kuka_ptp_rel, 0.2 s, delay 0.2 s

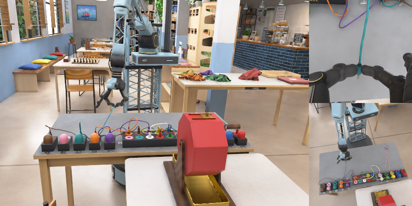R joints 40 44 6 118 -27 9 93, 560 -345 129, 14 -10 -98, -21 -97 6, 6, tips 0 -19 157, 30 105 171, 0 11 161, -30 104 171. Torso joints 640. Base. Camera 1984 -549 614, -91 29 -31, 30 95 4

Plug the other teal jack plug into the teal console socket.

PTP_REL {A1 -3.11, A2 -0.81, A3 -2.13, A4 1.70, A5 1.50, A6 -7.57, A7 0.51}
GRIP(0.0)
SET_index({index_x 0.0, index_y 1.3, index_z -0.8})
